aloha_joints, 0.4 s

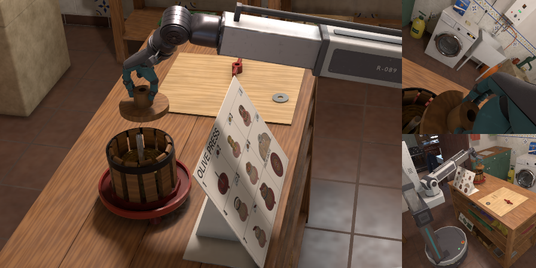R joints -12 102 200 -18 -69 30, 811 122 289, 0 0 -100, 96 -28 0, 37, tips 15 19 122, 24 70 123, 7 73 123, -8 29 64, -17 31 56. Torso joints 712. Base. Camera 286 1400 1137, 23 -78 -58, -97 -25 -5
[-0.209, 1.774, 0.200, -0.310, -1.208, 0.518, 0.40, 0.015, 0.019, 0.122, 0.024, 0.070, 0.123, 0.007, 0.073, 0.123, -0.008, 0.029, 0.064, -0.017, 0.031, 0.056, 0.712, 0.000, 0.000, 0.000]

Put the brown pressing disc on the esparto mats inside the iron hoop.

[-0.300, 1.754, 0.210, -0.361, -1.219, 0.613, 0.24, 0.016, 0.038, 0.117, 0.023, 0.060, 0.121, 0.006, 0.062, 0.120, -0.008, 0.029, 0.063, -0.017, 0.031, 0.057, 0.712, 0.000, 0.000, 0.000]
